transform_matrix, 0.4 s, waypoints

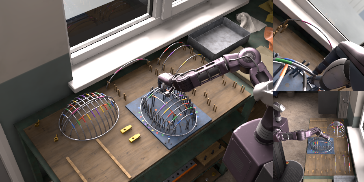R 572 104 110, 25 5 -97, 95 18 26, 0, tips 13 31 105, 14 44 106, 5 37 56, -8 35 50, -18 34 45. Base. Camera -387 679 1269, 62 -29 -73, -40 -92 3
matrix: -0.183 0.951 0.251 0.572 0.983 0.177 0.049 0.104 0.002 0.255 -0.967 0.110; gripper: 0.000; thumb: 0.013 0.031 0.105; index: 0.014 0.044 0.106; middle: 0.005 0.037 0.056; ring: -0.008 0.035 0.050; little: -0.018 0.034 0.045
base: 0.000 0.000 0.000

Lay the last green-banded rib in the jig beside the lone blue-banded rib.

matrix: -0.184 0.950 0.251 0.572 0.983 0.177 0.048 0.104 0.001 0.256 -0.967 0.107; thumb: 0.014 0.036 0.104; index: 0.014 0.042 0.105
